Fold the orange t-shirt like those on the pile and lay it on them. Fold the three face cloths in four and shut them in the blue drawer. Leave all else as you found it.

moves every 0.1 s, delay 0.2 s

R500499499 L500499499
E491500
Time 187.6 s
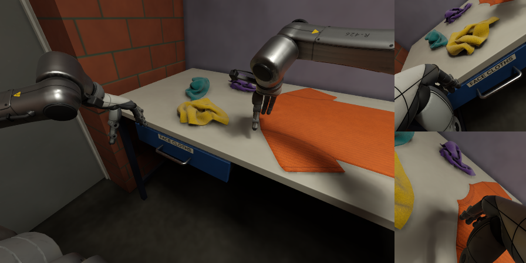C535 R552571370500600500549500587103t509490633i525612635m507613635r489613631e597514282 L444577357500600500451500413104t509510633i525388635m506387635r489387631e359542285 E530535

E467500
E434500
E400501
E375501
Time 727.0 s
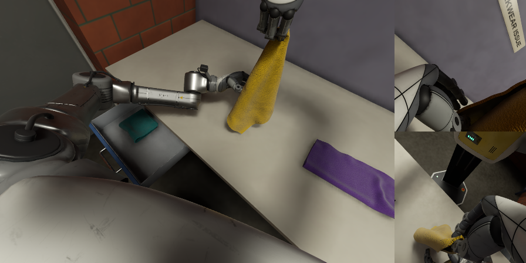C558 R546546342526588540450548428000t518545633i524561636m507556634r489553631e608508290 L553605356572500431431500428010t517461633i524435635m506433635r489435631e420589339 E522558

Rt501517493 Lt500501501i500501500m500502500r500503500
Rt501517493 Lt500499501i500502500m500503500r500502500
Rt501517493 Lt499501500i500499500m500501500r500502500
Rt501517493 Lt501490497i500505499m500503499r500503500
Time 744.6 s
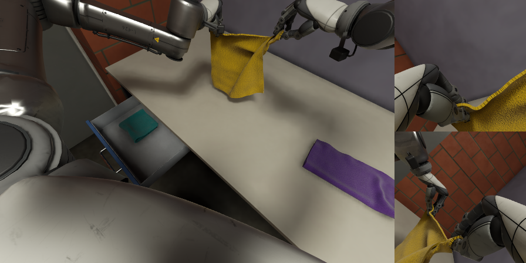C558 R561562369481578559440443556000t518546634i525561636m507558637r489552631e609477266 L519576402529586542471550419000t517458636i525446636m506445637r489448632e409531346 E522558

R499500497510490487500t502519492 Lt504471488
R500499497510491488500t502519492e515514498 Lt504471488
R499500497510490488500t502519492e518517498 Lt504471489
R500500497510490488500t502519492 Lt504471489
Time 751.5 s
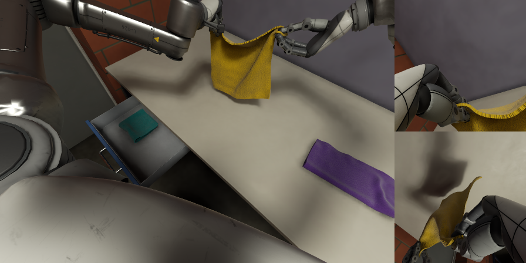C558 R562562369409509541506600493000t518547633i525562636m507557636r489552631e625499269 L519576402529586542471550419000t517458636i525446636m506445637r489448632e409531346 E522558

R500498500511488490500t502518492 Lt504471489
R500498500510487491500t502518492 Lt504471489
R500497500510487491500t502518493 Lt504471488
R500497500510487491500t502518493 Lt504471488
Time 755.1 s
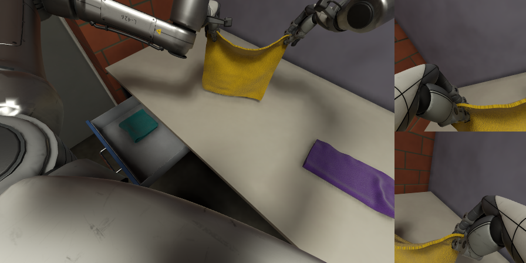C558 R575574382469591527522479595000t518548633i525562637m507557636r489552631e609486275 L516577396520592534479537410000t517458636i525446636m506445637r489448632e412527346 E522558

Rt502518492 Lt504471489
Rt502518492 Lt504471489
Rt502518492 Lt504471488
Rt502518492 Lt504471488
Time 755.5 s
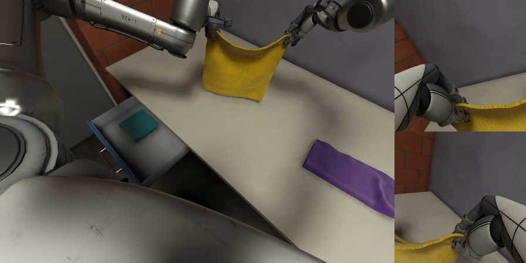C558 R575574382469591527522479595000t518548633i525563637m507557636r489552631e609486275 L516577396520592534479537410000t517458636i525446636m506445637r489448632e412527346 E522558

Rt502518492 Lt504471488
Rt502518492 Lt504471489
Rt502518492 Lt504471489
Rt502518492 Lt504471489
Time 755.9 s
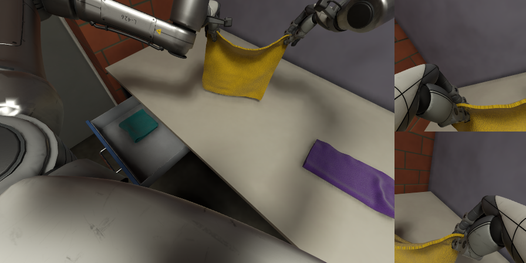C558 R575574382469591527522479595000t518548633i525563637m507557636r489552631e609486275 L516577396520592534479537410000t517458636i525446636m506445637r489448632e412527346 E522558

Rt502518492 Lt504471488
Rt502518493 Lt504471488
Rt502518493 Lt504471488
Rt502518492 Lt504471489
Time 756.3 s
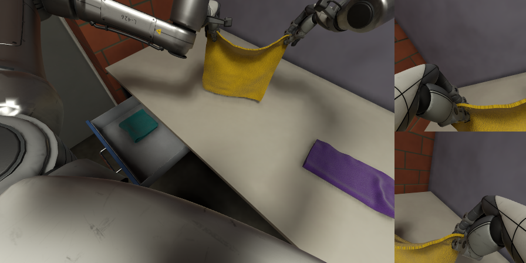C558 R575574382469591527522479595000t518548633i525562637m507557636r489552631e609486275 L516577396520592534479537410000t517458636i525446636m506445637r489448632e412527346 E522558

Rt502518492 Lt504471489
Rt502518492 Lt504471489
Rt502518492 Lt504471488
Rt502518492 Lt504471488
Rt502518492 Lt504471488
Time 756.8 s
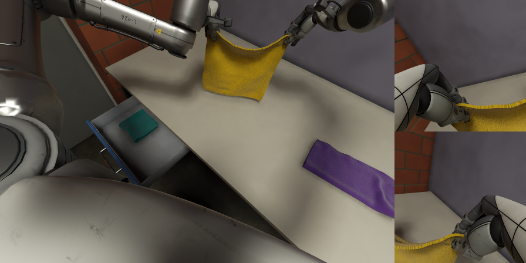C558 R575574382469591527522479595000t518548633i525563637m507557636r489552631e609486275 L516577396520592534479537410000t517458636i525446636m506445637r489448632e412527346 E522558

Rt502518492 Lt504471489
Rt502518492 Lt504471489
Rt502518493e507509501 Lt504471489
Rt502518493e512513500 Lt504471488
Rt502518492e517518499 Lt504471488
Rt502518492e521523499 Lt504471488
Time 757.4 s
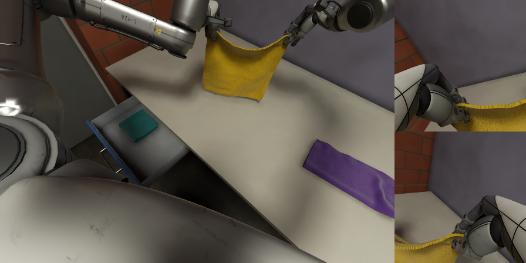C558 R575574382469591527522479595000t518548633i525563637m507557636r489552631e611488275 L516577396520592534479537410000t517458636i525446636m506445637r489448632e412527346 E522558

Rt502518492e525528498 Lt504471489
Rt502518492e526532498 Lt504471489
Rt502518492e524535498 Lt504471489
Rt502518492e522537499 Lt504471488
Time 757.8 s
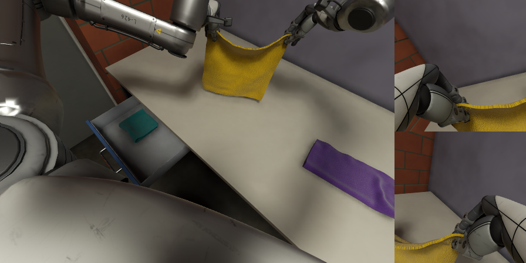C558 R575574382469591527522479595000t518548633i525563637m507557636r489552631e620497273 L516577396520592534479538410000t517458636i525446636m506445637r489448632e412527346 E522558

Rt502518492e520537499 Lt504471488
Rt502518492e518539500 Lt504471488
Rt502518492e515541501 Lt504471489
Rt502518492e513542501 Lt504471489
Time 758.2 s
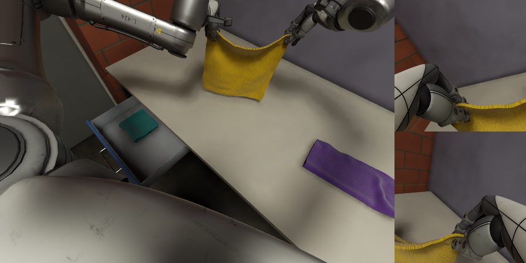C558 R575574382469591527522479595000t518548633i525562637m507557636r489552631e629512272 L516577396520592534479538410000t517458636i525446636m506445637r489448632e412527346 E522558

Rt502518493e510541502 Lt504471489
Rt502518493e507541503 Lt504471488
Rt502518492e504542504 Lt504471488
R500502499501500500500t502518492e502535503 L499501498499500501500t504471488
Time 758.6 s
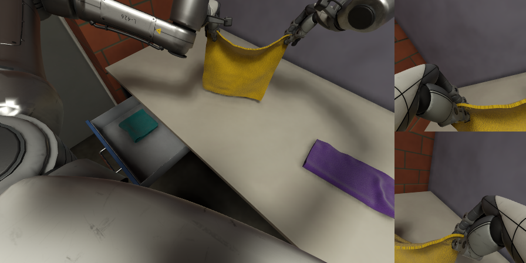C558 R575574382469591527522479595000t518548633i525562637m507557636r489552631e634528271 L516577396520592534479538410000t517458636i525446636m506445637r489448632e412527346 E522558

R501507499502501500500t502518492e500522503 L497504498497499501500t504471489
R501511497502502500500t502518492 L494508495496499501500t504471489
R501514493t502518492 L493512491496500501500t504471489
R500514488t502518492 L493513487496500501500t504471488
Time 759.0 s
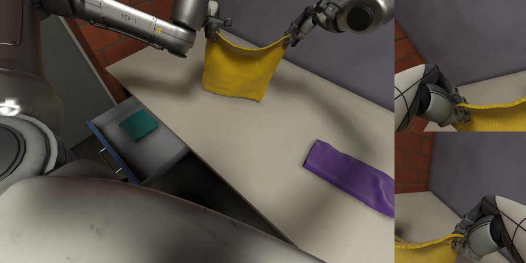C558 R575576382470591528523478595000t518548633i525562637m507557636r489552631e635538271 L515578395519593531479535409000t517458636i525446636m506445637r489448632e411526346 E522558

R499514483499500500500t502518492 L494513484497500501500t504471488e499502500
R497514481498500500500t502518492 L496514482497500501500t504471488
R497514482498499500500t502518492 L496514483t504471489
R497515483498499500500t502518493 L496515483498500501500t504471489
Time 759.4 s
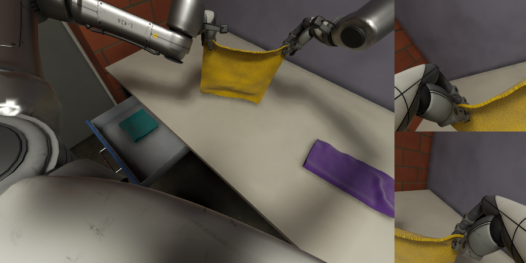C558 R575582377470591528524478595000t518548633i525562637m507557636r489552631e638540268 L512585390518595526479530407000t517458636i525446636m506445637r489448632e409528346 E522558

R496515483498499500500t502518493 L497514484t504471489
R496515483t502518492 L497514483498500501500t504471488
R496515483498500500500t502518492 L497515483t504471488
R496514484t502518492 L497515483498501500500t504471488
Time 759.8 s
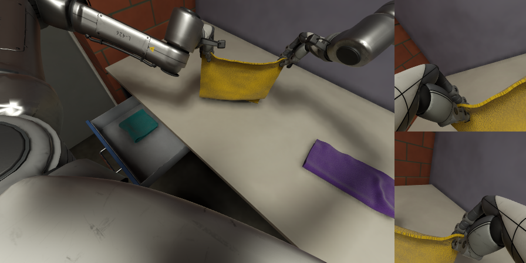C558 R574589370469592526523481595000t518548633i525563637m507557637r489552631e640543265 L511591383517596524479527406000t517458636i525446636m506445637r489448632e409532346 E522558

R496514484499499500500t502518492 L497514484t504471489e500507501
R497515483498499501500t502518492 L496514483499500501500t504471489
R497515483t502518492 L497515483499500501500t504471489
R497515484499499500500t502518492 L497515484498500500500t504471488
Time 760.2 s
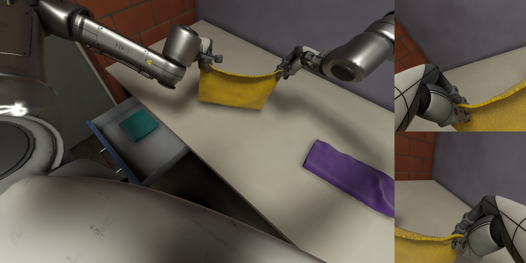C558 R572597362469592523522483596000t518548633i525562637m507557636r489552631e642546262 L509599375516596522478525406000t517458636i525446636m506445637r489448632e409536346 E522558

R496515484499499500500t502518492 L497515484498500500500t504471488i497514494
R496514484498499500500t502518492 L496514484t504471488
R496515484t502518493 L496515483498500501500t504471489
R496515484498499499500t502518493 L497515484497501501500t504471489i494512495e502507501
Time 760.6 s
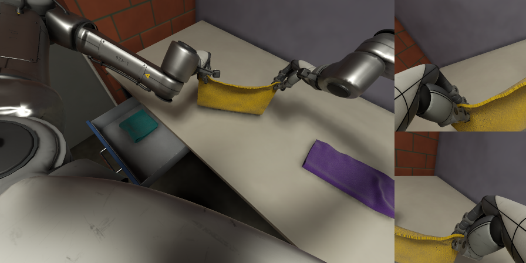C558 R571603357468592522522485596000t518548633i525562637m507557636r489552631e643549259 L508605369516597520478523405000t517458636i527446635m506445637r489448632e408541347 E522558

R497515484497499499500t502518492 L497515484497501501500t504471489e502507501
R497515485496499499500t502518492 L497515485497500501500t503472489e503510502
R496515485496499499500t502518492 L497515485497500501500t503472489i497516494e504510502
R496513487497499499500t502518492 L497513486497500501500t503472489
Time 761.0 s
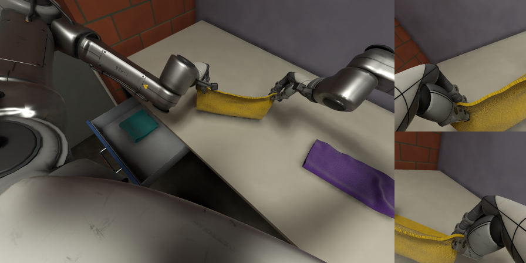C558 R570610350469593518520488597000t518548633i525562637m507557637r489552631e644552257 L507611363515598516477519405000t517457636i524444636m506444637r489448632e409544347 E522558

R497510489498499499500t502518492 L497510489t503472489
R498507492t502518492 L498507493499500500500t503472489
Rt502518492 Lt503472489i495514494
Rt502518492 L500500498t503472489
